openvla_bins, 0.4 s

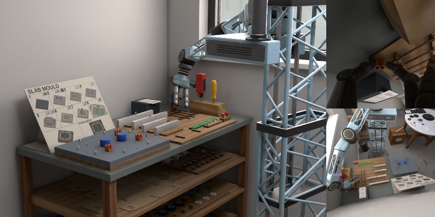R 64 -19 2893, -26 97 1, 24 8 -97, 29, tips 0 -27 176, 30 125 157, 0 25 178, -30 123 159. Base. Camera 1543, -1 -97 -23

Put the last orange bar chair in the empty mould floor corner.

128 128 128 128 128 128 8 128 133 128 128 128 128 128 122 128 128 128 128 128 128 128
